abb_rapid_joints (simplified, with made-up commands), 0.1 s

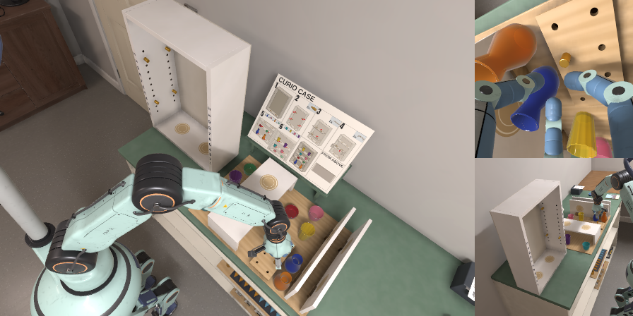R joints 42 33 92 -8 37 -72, 395 -427 105, 3 -27 -96, 80 59 -14, 24, tips 0 -20 146, 18 10 147, -17 10 147. Torso joints 264. Base. Camera 57 -450 1071, 46 34 -82, 67 -74 7
MoveAbsJ [41.7,32.6,92.4,-8.4,37.4,-72.1], v10, fine, tool0;
g_MoveTo 24.2;
Set_thumb [0.0,-19.9,146.4];
Set_index [17.8,10.4,147.1];
Set_middle [-17.3,9.7,146.8];
Set_torso [264.4];
Set_base [0.0,0.0,0.0];

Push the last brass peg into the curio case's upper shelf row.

MoveAbsJ [41.6,34.7,93.2,-9.0,34.0,-71.2], v200, fine, tool0;
g_MoveTo 24.3;
Set_thumb [0.0,-19.8,146.4];
Set_index [17.5,10.3,147.0];
